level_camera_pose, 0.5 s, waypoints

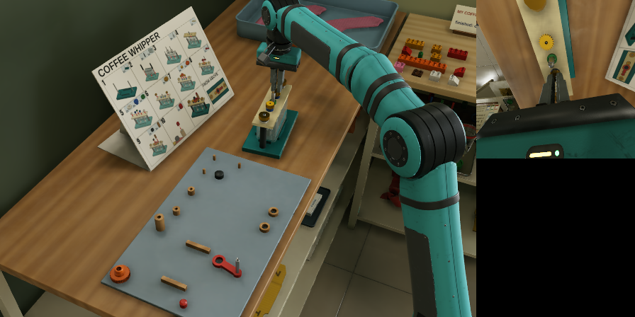R 112 841 1242, 0 100 0, -95 0 32, 6. Camera 980, 0 67 75, 100 -1 0
R528710561500600500405500532006

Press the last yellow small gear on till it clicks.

R528715560500600500405500532008
